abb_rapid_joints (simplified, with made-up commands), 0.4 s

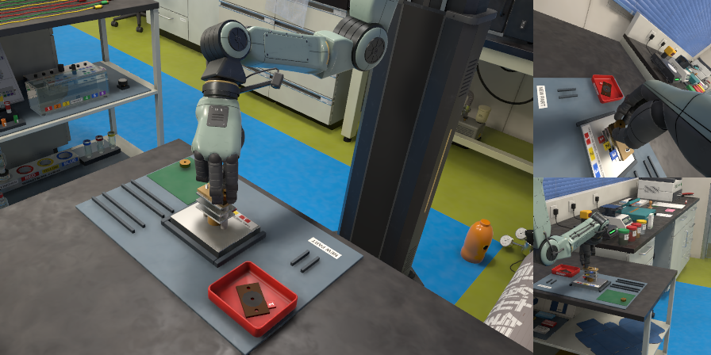R joints 9 7 97 29 -81 -49, 578 34 115, -2 1 -100, 74 67 0, 15, tips 20 38 148, 31 71 150, 9 73 149, -14 52 67. Torso joints 762. Base. Camera 1066 584 641, -61 -56 -56, -71 70 8
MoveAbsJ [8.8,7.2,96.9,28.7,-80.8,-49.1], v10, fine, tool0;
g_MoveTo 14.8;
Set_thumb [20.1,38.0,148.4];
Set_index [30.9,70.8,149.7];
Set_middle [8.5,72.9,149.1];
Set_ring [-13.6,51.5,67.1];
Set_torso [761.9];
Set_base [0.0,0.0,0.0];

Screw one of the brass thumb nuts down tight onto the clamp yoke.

MoveAbsJ [2.2,1.1,104.4,9.9,-69.8,-15.0], v200, fine, tool0;
g_MoveTo 0.1;
Set_thumb [21.1,48.8,145.4];
Set_index [29.6,65.6,148.6];
Set_middle [8.3,67.9,147.2];
Set_ring [-13.6,51.1,67.4];
